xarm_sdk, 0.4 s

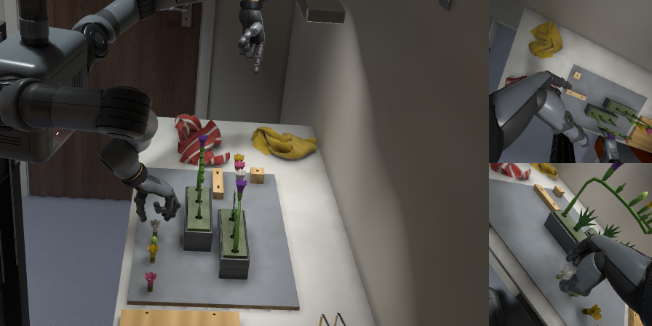R 348 14 76, 0 -1 -100, 83 55 -1, 42, tips 16 17 123, 26 76 125, 6 76 124, -13 40 67. L 488 424 388, -11 -85 -52, -26 -48 84, 70, tips 17 12 122, 29 -105 124, 6 -44 75, -13 -41 66. Base. Camera 752 -1475 1092, -11 87 -48, 98 18 9
right.set_servo_cartesian([348.0, 13.6, 76.3, -179.7, 0.2, 123.4])
right.set_gripper_position(372)
right.move_thumb(16.5, 17.3, 123.4)
right.move_index(26.2, 75.8, 125.0)
right.move_middle(5.6, 75.9, 124.3)
right.move_ring(-13.1, 40.1, 66.6)
left.set_servo_cartesian([487.9, 423.8, 387.7, 121.8, -9.7, -13.4])
left.set_gripper_position(623)
left.move_thumb(16.6, 12.4, 122.0)
left.move_index(28.9, -104.9, 123.9)
left.move_middle(5.6, -44.0, 74.9)
left.move_ring(-13.2, -40.7, 66.1)
base.move(0.0, 0.0, 0.0)

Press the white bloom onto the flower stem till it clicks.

right.set_servo_cartesian([348.2, 14.0, 68.0, -179.8, 0.3, 123.4])
right.set_gripper_position(375)
right.move_thumb(16.6, 16.8, 123.4)
right.move_index(26.6, 75.9, 125.1)
right.move_middle(5.6, 76.1, 124.5)
right.move_ring(-13.3, 40.0, 66.0)
left.set_servo_cartesian([487.8, 423.8, 387.7, 121.8, -9.7, -13.4])
left.set_gripper_position(625)
left.move_thumb(16.7, 12.1, 122.2)
left.move_index(28.8, -104.6, 123.9)
left.move_middle(5.6, -44.1, 74.3)
left.move_ring(-13.2, -40.6, 66.2)
base.move(-0.1, 0.0, 0.0)
